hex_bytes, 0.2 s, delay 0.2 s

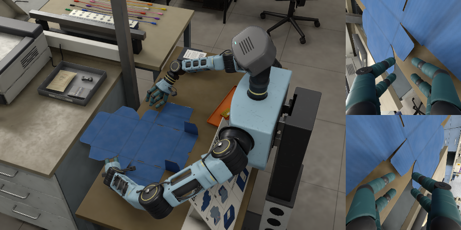R -156 1451 1469, -61 68 -40, -57 -73 -38, 30, tips 18 -23 131, 19 23 131, -19 23 131, -19 -23 131. L -315 1450 1067, -18 68 71, 17 73 -66, 29, tips 19 23 131, 19 -23 131, -19 -23 131, -19 23 131. Base. Camera 1491, -3 72 69, 100 4 0

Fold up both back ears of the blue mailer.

7F57DD84A800800800BB580080080080080080080080080080080080081480A84E7FE815813BCD800800800800800800800800800800800800800800800
